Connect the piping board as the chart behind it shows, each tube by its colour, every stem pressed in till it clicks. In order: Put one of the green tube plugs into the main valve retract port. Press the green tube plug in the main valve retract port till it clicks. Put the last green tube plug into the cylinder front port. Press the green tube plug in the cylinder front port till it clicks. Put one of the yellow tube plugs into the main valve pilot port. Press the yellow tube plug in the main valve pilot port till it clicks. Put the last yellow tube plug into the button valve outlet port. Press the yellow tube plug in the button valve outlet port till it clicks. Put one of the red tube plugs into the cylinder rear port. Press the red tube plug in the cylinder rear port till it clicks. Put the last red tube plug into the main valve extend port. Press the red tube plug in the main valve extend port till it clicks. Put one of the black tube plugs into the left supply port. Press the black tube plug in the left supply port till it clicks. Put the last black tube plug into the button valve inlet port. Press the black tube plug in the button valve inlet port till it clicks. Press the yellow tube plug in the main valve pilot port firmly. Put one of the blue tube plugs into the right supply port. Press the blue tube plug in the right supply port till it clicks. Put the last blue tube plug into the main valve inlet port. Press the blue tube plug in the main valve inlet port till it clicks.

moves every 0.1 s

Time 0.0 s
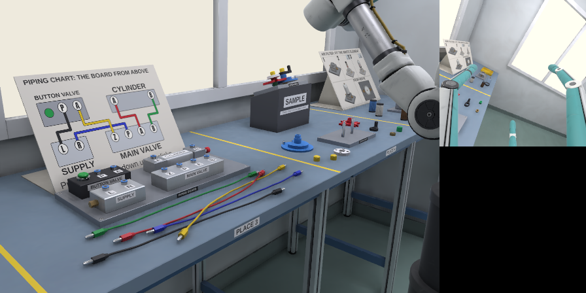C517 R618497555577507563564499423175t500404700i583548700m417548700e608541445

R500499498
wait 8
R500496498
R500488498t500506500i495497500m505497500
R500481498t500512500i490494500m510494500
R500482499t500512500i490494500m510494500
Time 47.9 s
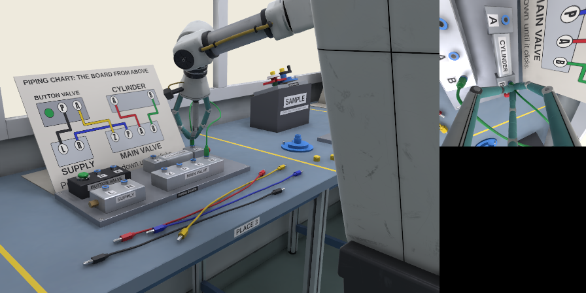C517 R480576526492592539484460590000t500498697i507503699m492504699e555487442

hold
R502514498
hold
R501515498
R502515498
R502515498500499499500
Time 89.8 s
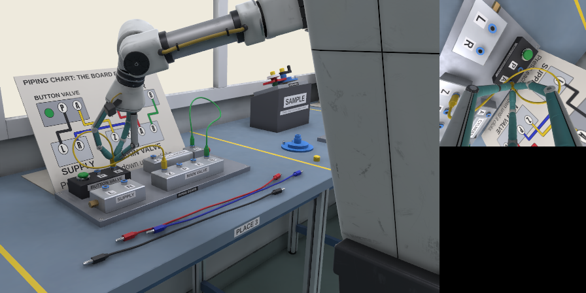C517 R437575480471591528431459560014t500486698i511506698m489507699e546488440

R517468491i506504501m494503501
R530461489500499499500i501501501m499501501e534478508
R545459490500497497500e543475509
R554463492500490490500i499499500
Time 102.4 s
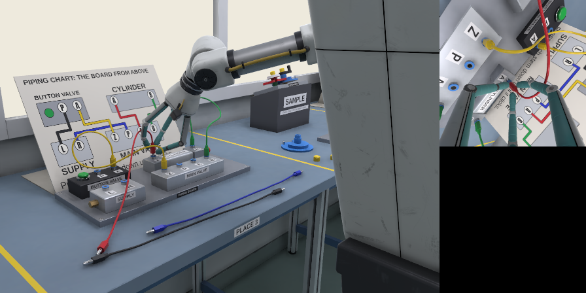C517 R457576503453583531431444546020t500484699i514509700m485508699e575497441

R494487500487500479500i501501500m500501500
R495490498490500485500i499499500m501499500
hold
Ri499499500
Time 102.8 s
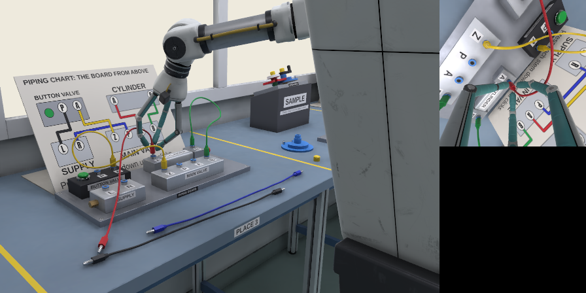C517 R457574502467592522424460551020t500484699i514509700m486508699e561491442

hold
hold
hold
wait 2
Rt500504500i496497500m504498500
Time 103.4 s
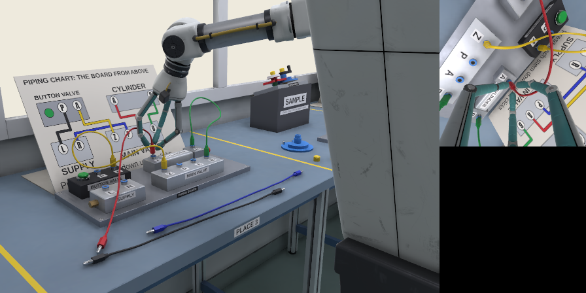C517 R457574502468592522423461551019t500484699i514508700m486508699e560491442

hold
Rt500504500i496498500m504498500
Rt500504500i495498500m504497500
Rt500504500i495498500m504497500
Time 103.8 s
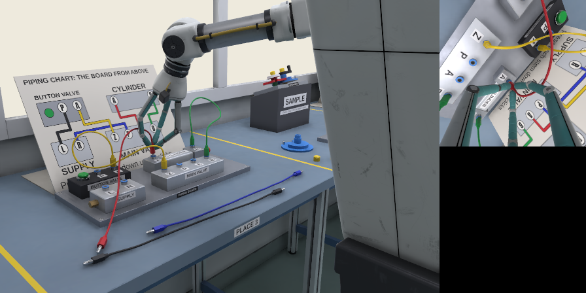C517 R457574502468592522423461551009t500489699i509505700m491505700e560491442

Rt500504500i499500500m501500500
Rt500504500
R500502499t500504498i493496497m507496497
R500504499t500509496i484491494m515491494
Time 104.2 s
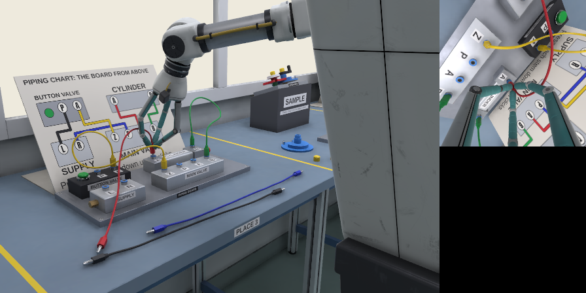C517 R457574502468592522423461551006t500493699i509505700m491506700e560491442

R500507499t500514494i477487490m522487490
R500509498t500514494i477487489m523487489
R501512499m522488490
R500513499t500511496i478488490
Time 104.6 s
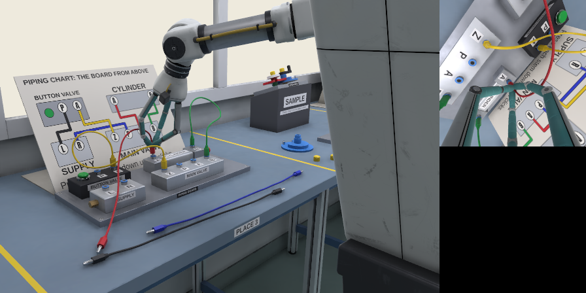C517 R457574502467592522424460551000t500497697i507503699m492503699e560491442

R501514499499500499500
R501515499
hold
R501516498
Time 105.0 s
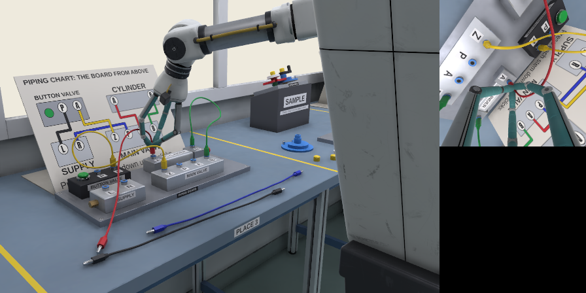C517 R457574502467592522424460551000t500497697i507503699m492503699e560492442

hold
R501516498
R501516498
R501517497
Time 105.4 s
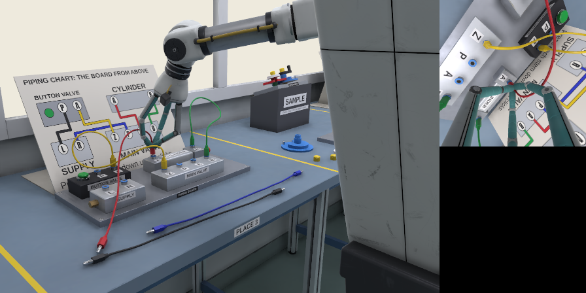C517 R457575502467592522424460551000t500497697i507504699m492504699e560492442

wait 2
R501513498
hold
R502515498
hold
R501516498498500498500
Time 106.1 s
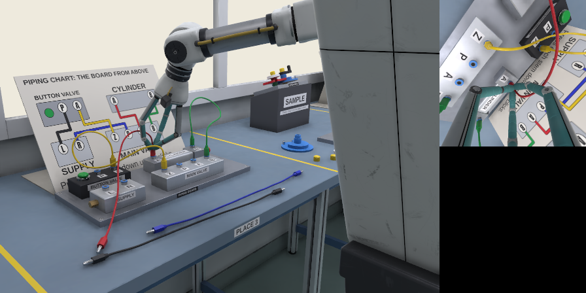C517 R457576502466592522424460551000t500497697i507504699m492504699e560493442

R502516498
R502517498498499498500
hold
hold
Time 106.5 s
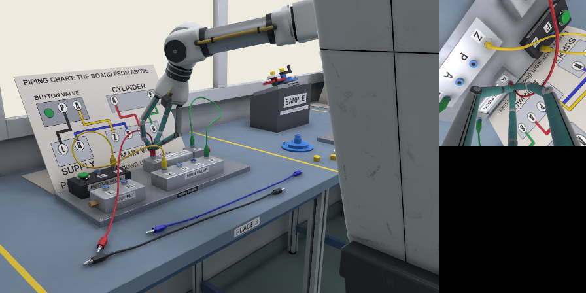C517 R457576502466592522423460550000t500498696i507504699m492504699e560493442

hold
hold
R500498499i479487490
R501495498t500503499i486491494m515492494
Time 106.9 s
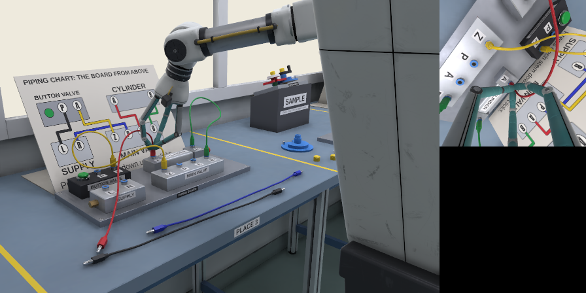C517 R458576502467592521423460550000t500498696i507504699m492504699e560493442

R502491497t500492501i499499498m501499498
R504486495t500485502i508505500m492505500
R507477490t500485503i509507501m491507501
R510470484i509506502
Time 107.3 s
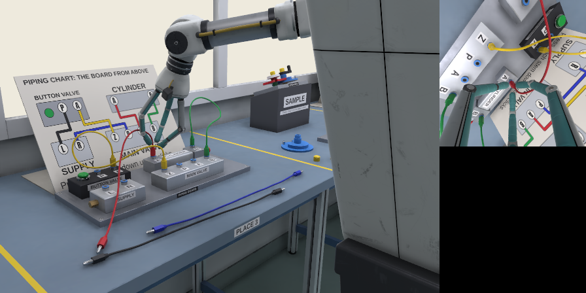C517 R459572501468592520423462551019t500483699i513507699m486508699e562491442

R510465470500501500500
R509464457498502499500i501500500e525484502
R503469447491507496500e506483502
R497476443484513492500e486483501
